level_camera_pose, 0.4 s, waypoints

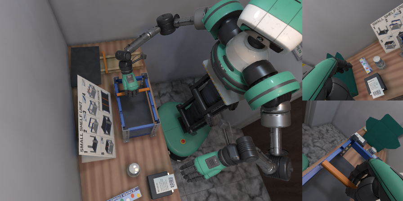R 8 1012 502, 2 100 -2, 38 -2 -92, 11, tips 15 35 124, 21 61 125, 4 59 125, -12 57 122, -28 58 110. L 259 793 91, 0 100 0, 93 0 37, 96, tips 15 12 123, 21 -106 124, 4 -106 125, -13 -107 122, -28 -104 102. Base. Camera 1228, 10 91 40, 99 -10 0
R502753375502600498538498408011t500500500i500500500m500500500r500500500l500500500 L565698273500600500593500537096t500500500i500500500m500500500r500500500l500500500 B500500500

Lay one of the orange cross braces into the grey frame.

R503756375502600498538497407000t499516494i499491497m500495498r500498499
